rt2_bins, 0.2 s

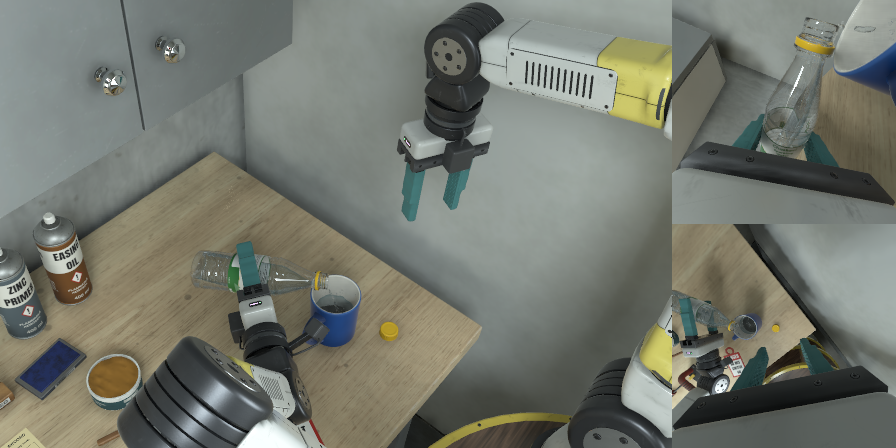R 445 -219 282, 0 0 -100, -46 -89 0, 56. L 663 -72 102, 79 -60 -7, -14 -7 -99, 59. Camera 130 441 997, 40 -55 -73, -77 -64 6

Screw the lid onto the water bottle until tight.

0 128 130 126 128 128 153 126 126 127 119 117 148 128 131
